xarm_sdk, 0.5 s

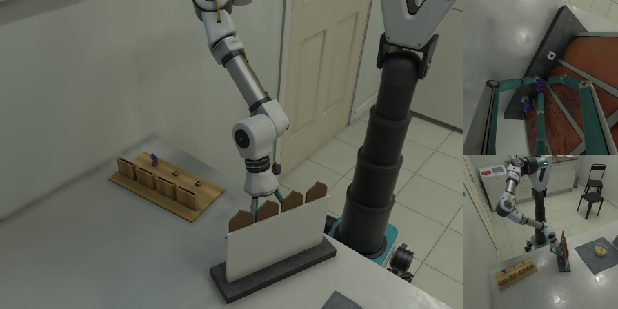R 538 -99 822, 17 32 -93, 44 82 36, 37, tips 0 -25 200, 22 12 200, -22 13 200. Base. Camera 1206 255 1682, -65 -46 -61, -57 82 -1
arm.set_servo_cartesian([537.8, -99.1, 822.0, 158.9, 0.0, 151.8])
arm.set_gripper_position(181)
arm.move_thumb(0.0, -25.0, 199.6)
arm.move_index(21.6, 12.4, 199.7)
arm.move_middle(-21.6, 12.5, 199.7)
base.move(0.0, 0.0, 0.0)

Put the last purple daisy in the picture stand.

arm.set_servo_cartesian([520.7, -156.8, 866.1, 159.9, 0.0, 146.5])
arm.set_gripper_position(179)
arm.move_thumb(0.0, -24.8, 200.0)
arm.move_index(21.7, 12.6, 199.8)
arm.move_middle(-21.4, 12.7, 199.7)
base.move(0.1, -0.2, 0.0)
